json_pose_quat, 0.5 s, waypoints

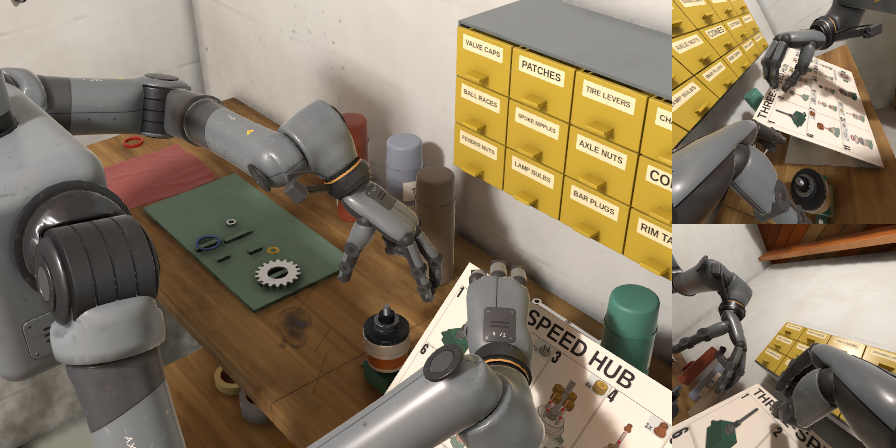R 472 -359 1131, 62 55 -56, 40 39 83, 12, tips 17 32 124, 25 61 124, 6 61 124, -14 61 121. L 451 -195 1080, -9 -4 -100, -56 83 2, 96, tips 17 12 122, 29 -106 123, 6 -105 125, -13 -40 67. Base. Camera -139 -918 1780, 48 68 -54, 80 -60 -5
{"right": {"position": [0.472, -0.359, 1.131], "rotation": [0.196, 0.351, 0.810, 0.427], "gripper": 0.012, "thumb": [0.017, 0.032, 0.124], "index": [0.025, 0.061, 0.124], "middle": [0.006, 0.061, 0.124], "ring": [-0.014, 0.061, 0.121]}, "left": {"position": [0.451, -0.195, 1.080], "rotation": [0.047, 0.294, -0.955, 0.006], "gripper": 0.096, "thumb": [0.017, 0.012, 0.122], "index": [0.029, -0.106, 0.123], "middle": [0.006, -0.105, 0.125], "ring": [-0.013, -0.040, 0.067]}, "base": [0.000, 0.000, 0.000]}

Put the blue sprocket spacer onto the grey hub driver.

{"right": {"thumb": [0.017, 0.032, 0.123], "index": [0.025, 0.061, 0.125], "middle": [0.006, 0.061, 0.125]}, "left": {"position": [0.449, -0.170, 1.082], "rotation": [0.044, 0.276, -0.960, 0.005], "gripper": 0.075, "thumb": [0.017, -0.005, 0.124], "index": [0.028, -0.091, 0.125], "middle": [0.006, -0.095, 0.125]}}
